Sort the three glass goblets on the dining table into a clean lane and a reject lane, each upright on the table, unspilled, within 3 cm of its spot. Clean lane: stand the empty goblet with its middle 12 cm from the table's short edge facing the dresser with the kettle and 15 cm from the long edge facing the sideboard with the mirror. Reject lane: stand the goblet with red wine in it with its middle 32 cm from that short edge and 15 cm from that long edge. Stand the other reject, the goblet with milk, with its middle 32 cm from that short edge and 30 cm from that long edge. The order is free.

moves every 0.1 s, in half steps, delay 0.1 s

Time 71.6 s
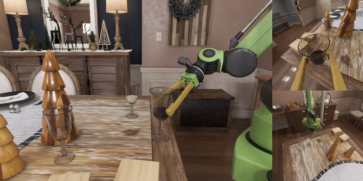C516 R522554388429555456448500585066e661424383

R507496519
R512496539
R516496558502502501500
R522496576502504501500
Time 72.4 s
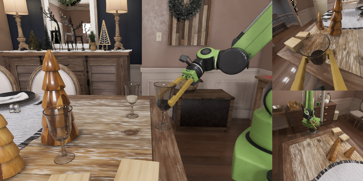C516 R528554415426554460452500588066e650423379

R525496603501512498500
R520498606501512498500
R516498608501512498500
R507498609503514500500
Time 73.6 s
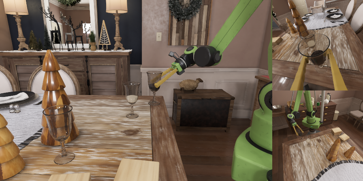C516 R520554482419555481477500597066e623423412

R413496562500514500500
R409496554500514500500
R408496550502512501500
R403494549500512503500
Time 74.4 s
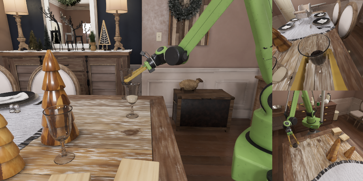C516 R480554506417555495494500600066e603431429

R425522536
R449530523500504503500
R473534511
R490526502
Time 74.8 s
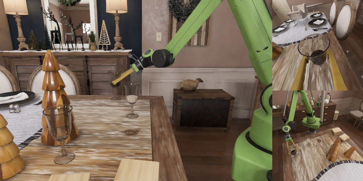C516 R466561514416554498497500600066e593437437

R498516499
R501510498
R501506498501500498530
hold
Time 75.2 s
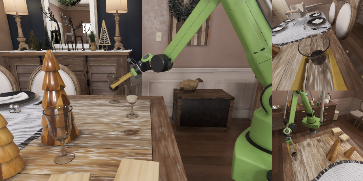C516 R465565514416554498498500600066e592438439

R500500497
hold
hold
hold
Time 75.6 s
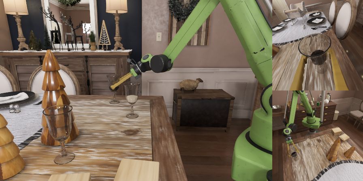C516 R465565514416555498498499600087e592439439

hold
hold
hold
hold
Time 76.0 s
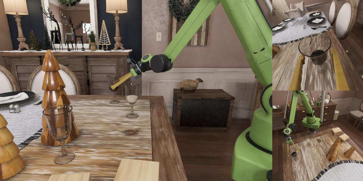C516 R465565514416555498498499600096e592439439

hold
hold
R503498500
hold
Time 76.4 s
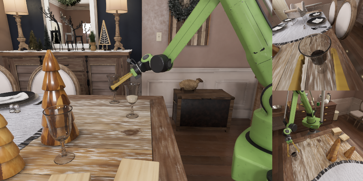C516 R465565514416555498498499600096e592439439

hold
hold
R508490499
R517478499
R531458500
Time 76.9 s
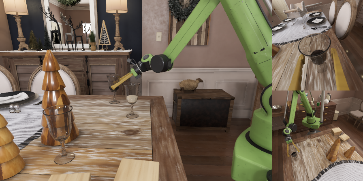C516 R466564514416555498498499600096e593437438

R544444501
R557428498
R563422491
R569424477
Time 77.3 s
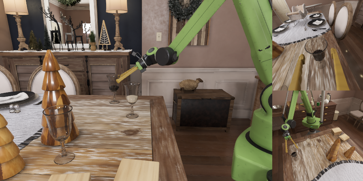C516 R474554514417555498497499600096e602432432

R569432459499500502500
R566446438
R560462423
R554478412
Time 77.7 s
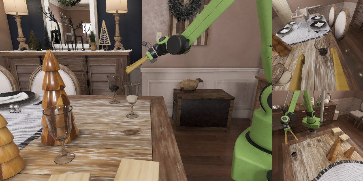C516 R491539503417555498498500600096e620423411

R548486407
R545492404499498502500
R543496403
R539502402
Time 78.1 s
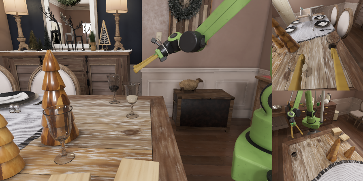C516 R501536483416554498497500600096e633421395

R534506401
R523516412
R510522430
R498522459
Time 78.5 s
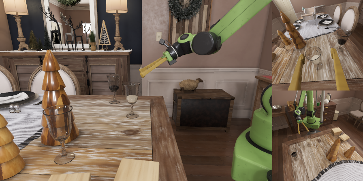C516 R507539463416554498498500600096e643422385

R493516481
R495510493
hold
hold
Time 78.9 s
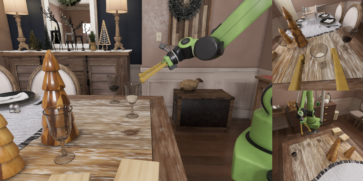C516 R506543459416554497497500600096e641421387

hold
R496504502
R490514505
R480532504
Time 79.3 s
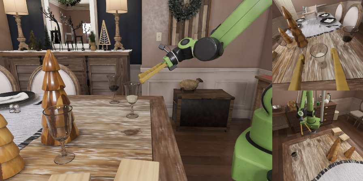C516 R505545460416554497497500600096e638421389

R472550502
R463564500
R464564499
R471552497501500498500
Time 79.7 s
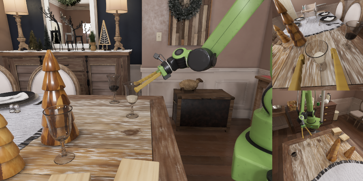C516 R498558461416554497497500600096e622422404

R481538497501500498480
R490522497
R494512498
R498502499
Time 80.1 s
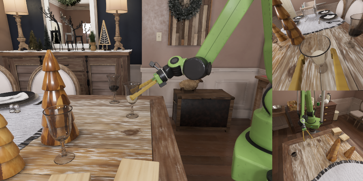C516 R494564460416554498497500600090e614424409

hold
R501498498500500500482
R501498498
hold
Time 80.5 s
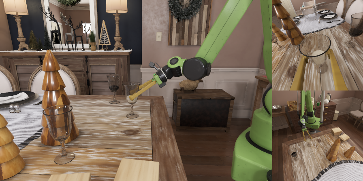C516 R494565460416554498497500600067e613424410

hold
hold
hold
R501494498500500500490
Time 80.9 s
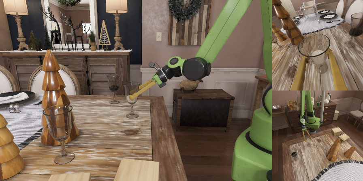C516 R494565460416554498497500600067e613424410

R501486498
R501474498
R501460498
R501450498
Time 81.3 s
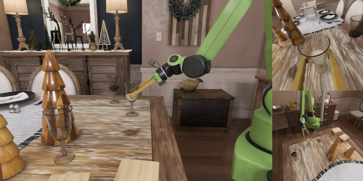C516 R494560461416555498497500600066e618423406

R503454497
R503466497
R501482498
hold
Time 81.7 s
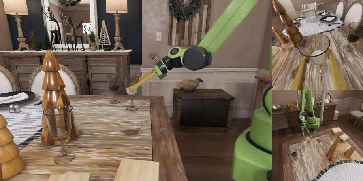C516 R494553460416555498497500600066e625422401

hold
hold
R495496503
R485496508
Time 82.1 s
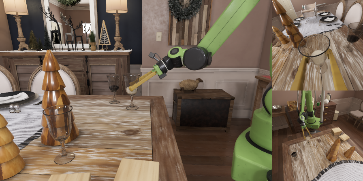C516 R494553461416554498497500600066e624422401

R470496517
R457496523
R439498532
R426498537
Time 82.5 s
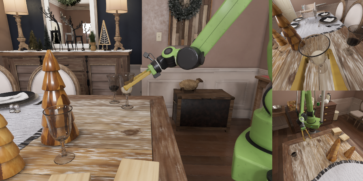C516 R484554466416554498497500600066e617423407

R421504541
R424512540
R436522535
R452528525
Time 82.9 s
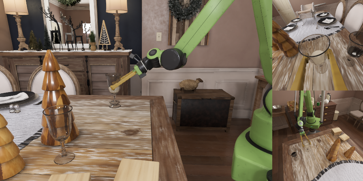C516 R467557475416554497497500600066e603428416

R474528512
R490526505
R499516502
R500510500
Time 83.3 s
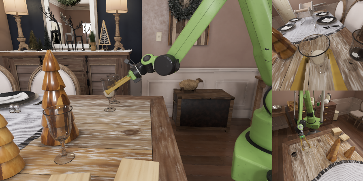C516 R463563477416554498497500600066e596431421

R501506498
R503504497500500500529
hold
hold
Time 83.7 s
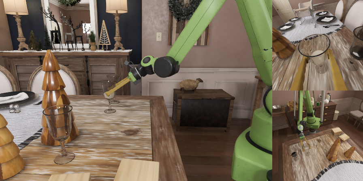C516 R463565477416554498497500600072e595432422

hold
hold
hold
hold
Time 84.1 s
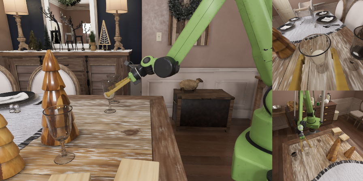C516 R463565477416554498497500600096e595432422

hold
R508488499
R517478499
R531458500
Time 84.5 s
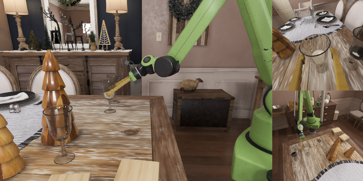C516 R465563477416554498497500600096e597430421

R544442501
R558426497
R559420490500498500500
R549422470500492500500
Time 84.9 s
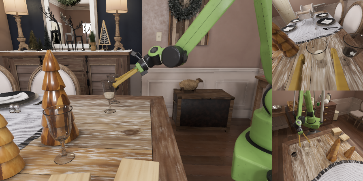C516 R474551477416555497497500600096e608426414

R534430448502488501500
R511448423500484503500
R491464403499478502500
R475482397499476502500
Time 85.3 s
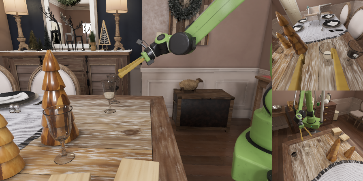C516 R480538464417555489487500599096e624422401

R469490395499476502500
R466494395499476502500
R464496394500476500500
R463498395500476500500
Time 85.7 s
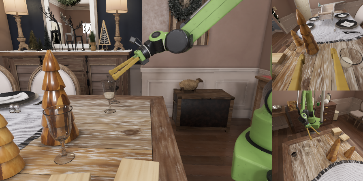C516 R472536439421555473468500595096e625422398

R461498394499474502500
R461498394499474502500
R464498394499474502500
R463502395499476502500
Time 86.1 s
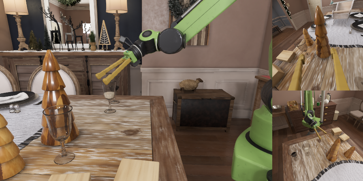C516 R464536416427555460451500587096e620422398

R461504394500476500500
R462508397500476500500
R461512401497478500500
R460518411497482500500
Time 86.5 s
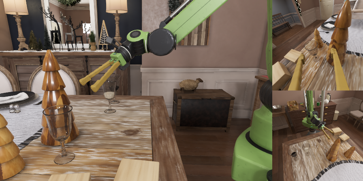C516 R456537394434555448438500578096e611424399

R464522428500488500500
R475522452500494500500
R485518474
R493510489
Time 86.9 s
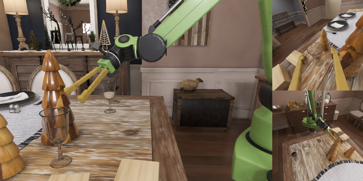C516 R450542383437555444434500575096e603426398

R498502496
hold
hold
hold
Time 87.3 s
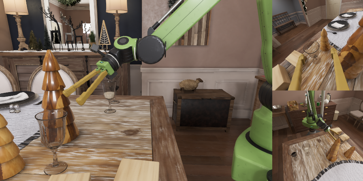C516 R450543383438555444434500575096e602426398

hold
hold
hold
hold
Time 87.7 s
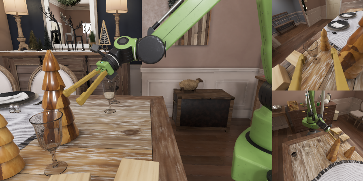C516 R450543383438555444434500575096e602426398

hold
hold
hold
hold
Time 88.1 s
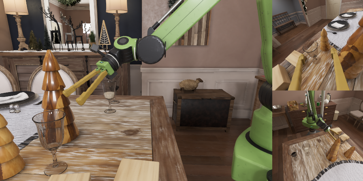C516 R450543383438555444434500575096e602426398

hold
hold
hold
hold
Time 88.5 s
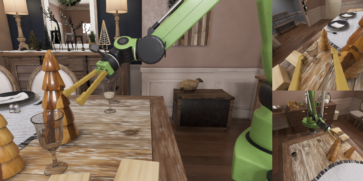C516 R450543383438555444434500575096e602426398

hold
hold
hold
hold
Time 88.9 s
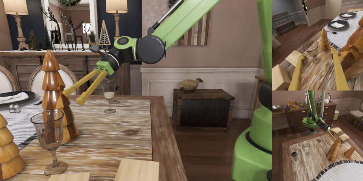C516 R450543383438555444434500575096e602426398

R499496489500498500500
R497494476500496500500
R492498459500492500500
R486510446500486500500
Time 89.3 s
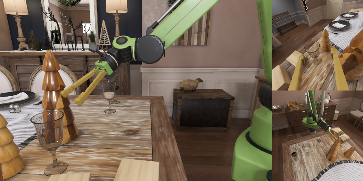C516 R449542380439555443432500573096e602426398

R480538441500480500500
R476562445499478502500
R475572455499484502500
R477568465
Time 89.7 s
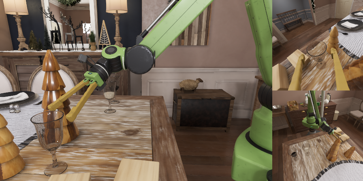C516 R443554367447554434422500563096e584432398

R484552476
R490538481501500498480
R495522488
R495512493
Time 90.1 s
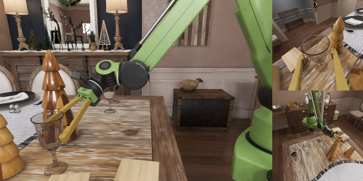C516 R440564363448554434422500562096e575436397

hold
hold
R503498497500500500466
hold
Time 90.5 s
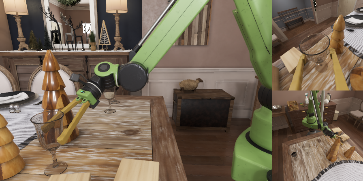C516 R440564363448554434422500562084e575437397

R501498498
hold
hold
hold
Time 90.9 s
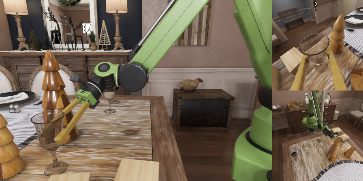C516 R440564363448554434422501562066e575437397

R501496498
R501488498502500501490
R501474498
R501460498
